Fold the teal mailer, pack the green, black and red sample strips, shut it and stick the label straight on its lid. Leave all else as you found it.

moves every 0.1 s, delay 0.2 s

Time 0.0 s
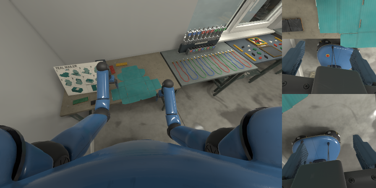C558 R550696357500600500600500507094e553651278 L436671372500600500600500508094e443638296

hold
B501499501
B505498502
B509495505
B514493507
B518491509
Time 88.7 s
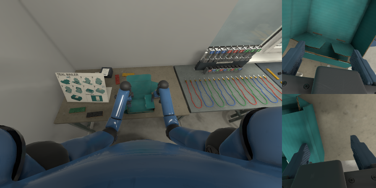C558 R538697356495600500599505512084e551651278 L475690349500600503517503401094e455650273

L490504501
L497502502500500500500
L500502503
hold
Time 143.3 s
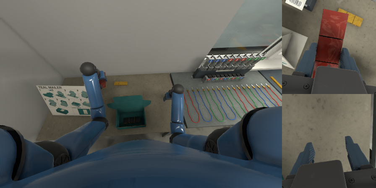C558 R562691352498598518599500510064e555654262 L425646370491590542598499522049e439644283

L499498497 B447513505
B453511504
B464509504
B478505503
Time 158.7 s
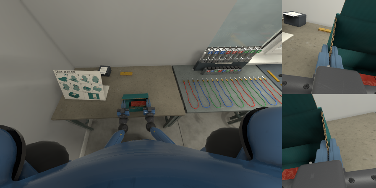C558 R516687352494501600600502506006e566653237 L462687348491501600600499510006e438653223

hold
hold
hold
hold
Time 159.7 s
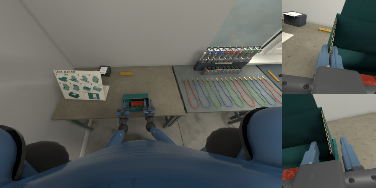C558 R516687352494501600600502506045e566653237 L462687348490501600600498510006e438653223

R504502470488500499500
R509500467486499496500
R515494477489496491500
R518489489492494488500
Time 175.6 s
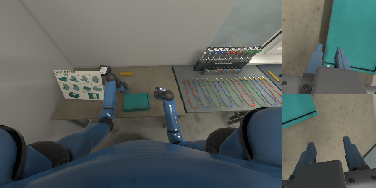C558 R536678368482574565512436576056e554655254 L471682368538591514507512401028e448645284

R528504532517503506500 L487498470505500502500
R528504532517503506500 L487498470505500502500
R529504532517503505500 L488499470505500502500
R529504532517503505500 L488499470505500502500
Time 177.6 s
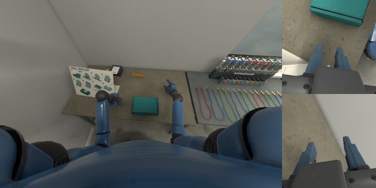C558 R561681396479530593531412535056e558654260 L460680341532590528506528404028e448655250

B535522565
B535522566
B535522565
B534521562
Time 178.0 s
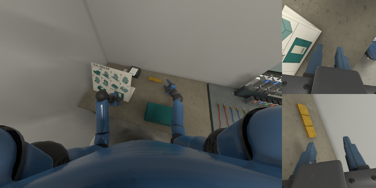C558 R561681396479530593531412535056e559654259 L460680342532590528506528404028e448655250

B531520558
B528518553
B525515546
B521512538
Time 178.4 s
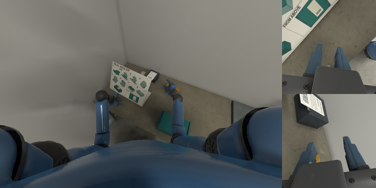C558 R561681395480530593531412535056e559654259 L460681341533590528506527404028e448655249

B516509529
B510506519
B505502509
hold
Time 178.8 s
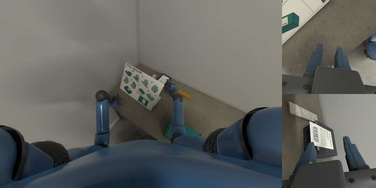C558 R561681395480530593531412535056e558654262 L460681341533590528506527404028e447655249

hold
hold
hold
hold
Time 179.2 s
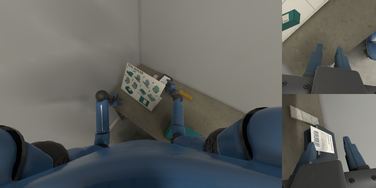C558 R561681396480530593531412535056e557654263 L460680342532590528506528404028e446655251

hold
hold
hold
R498509504
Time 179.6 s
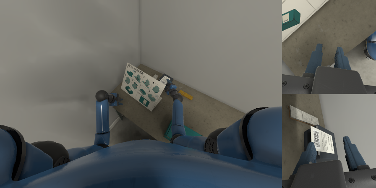C558 R561681395480530593531412535056e557654262 L460680341533590528506527404028e447655250

R495519508
R493522510
R494519511499500500500
R495513512
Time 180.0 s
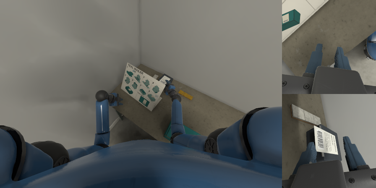C558 R560686398480529593531411535056e557654265 L460680342532590528506528404028e446655250

R497507512
R498505512
R497504513
R497504514
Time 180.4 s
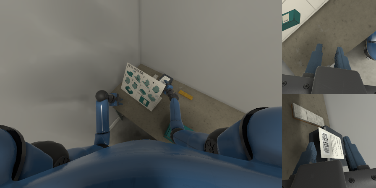C558 R558691403479530593531412535056e558653271 L460680342533590528506528404028e446655250

R497504512
R498502507
hold
hold
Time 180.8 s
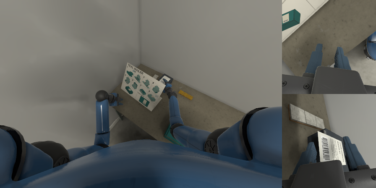C558 R556693409479530593531412536056e558651278 L460680341533590528506528404028e446655250

hold
R500501502500500500460
R499502504500500500460
R499501503500500500460
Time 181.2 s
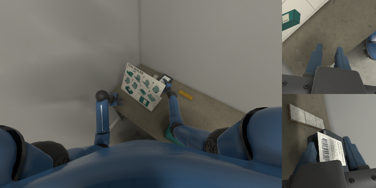C558 R556693409479530593531412535056e558651279 L460680342533590528506528404028e446655250

hold
R500500500500500500460
hold
hold
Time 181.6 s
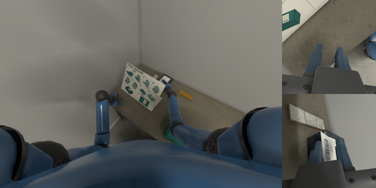C558 R556694410479530593531412536020e558650280 L460680342533590528506528404028e446655250

hold
hold
R501498502
R501492501
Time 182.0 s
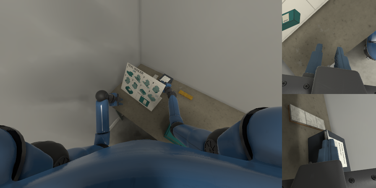C558 R556694410479530593531412536000e558650280 L460680342533590528506528404028e447655250

R502486501
R503482498
R505478496
R509476494
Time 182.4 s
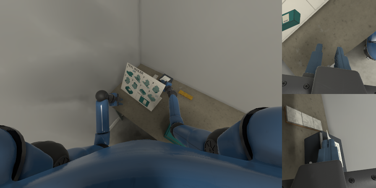C558 R556690410480530593531412536000e558651279 L460680341533590528506527404028e446655250

R512475492
R517477488
R520479487
R513488491
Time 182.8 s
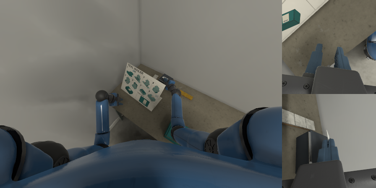C558 R561679407480530593531412536000e559652275 L460680342533590528506528404028e447655250

hold
hold
hold
hold
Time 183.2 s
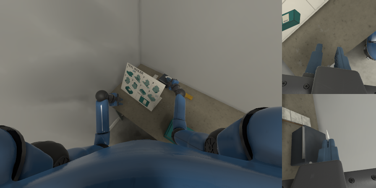C558 R565675404479530593531412536000e559653272 L460680342533590528506528404028e446655250

R500499500
B497498493
B490495482
B483491469
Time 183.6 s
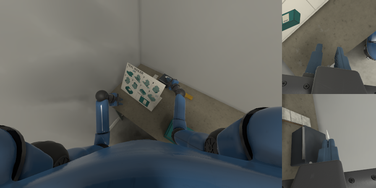C558 R565675404479530593531412536000e559653272 L460680341533590528506528404028e446655250

B476487458
B471485448
B466483439
B463482432
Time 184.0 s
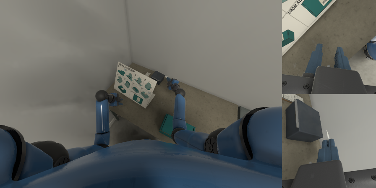C558 R566675404480531593531412536000e558653273 L460681341533590528506527404028e446655250

B460481428
B459480426
B459480426
B461481429
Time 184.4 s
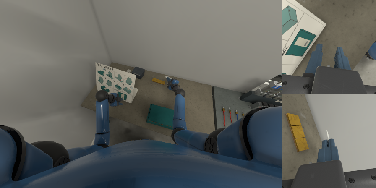C558 R565675404479530593531412536000e556653275 L460681341533590528506527404028e444655250

B463482433
B467484439
B472486448
B478489459
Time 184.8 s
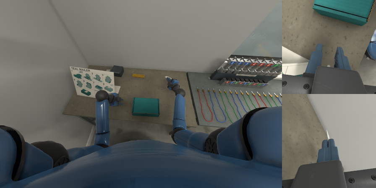C558 R565675404479530593531412536000e556653275 L460680342532590528506528404028e444655251

B484492470
B490495482
hold
hold
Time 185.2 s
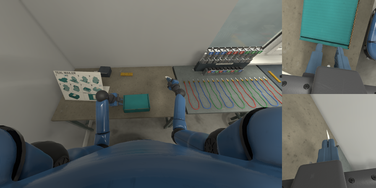C558 R565675404479530593531412535000e559653272 L460680342532590528506528404028e446655251

R480501487500495500500 L504500505498500500500 B500500500
R462502472501489500500 L510499508496500500500
R457501464501487500500 L513497508496500500500
R457500464501486500500 L513496507496499499500
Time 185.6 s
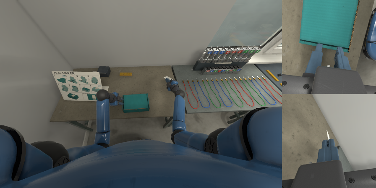C558 R560676399474530592529412537000e559653268 L462680342532591526506526404028e447655251

R457501465501486500500 L513497508495499499500
R456502466501487500500 L512498510495500500500
R456502466501487499500 L511498510495500500500
R457501466501486500500 L512498509496500499500
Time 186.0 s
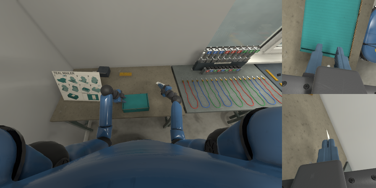C558 R541676384457529585521411541000e555655257 L467679347533592520508519402028e447654260

R457501465501486500500 L512498508496500499500
R457502464501486500500 L513497508496499500500
R458501465501487500500 L513497509495499500500
R457501465501487500500 L512497509495500499500
